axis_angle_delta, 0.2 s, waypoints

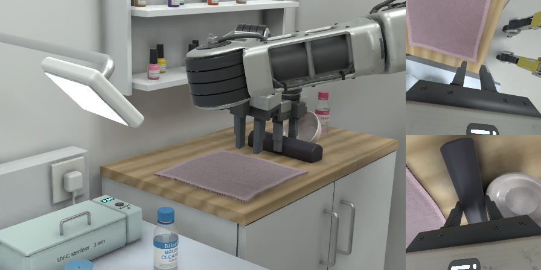R 448 -252 844, 0 -1 -100, -23 -97 1, 49. L 381 92 939, 7 -18 -98, -99 12 -9, 30. Base. Camera -122 1128 1274, 49 -83 -27, -86 -51 2

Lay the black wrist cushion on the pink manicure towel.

right position: 0.7 2.7 4.0; rotation: 0.07 -0.02 -1.00 6.4; gripper: 4.6
left position: 0.0 0.1 0.0; rotation: 0.16 0.46 -0.87 0.2
base: 0.0 0.0 0.0
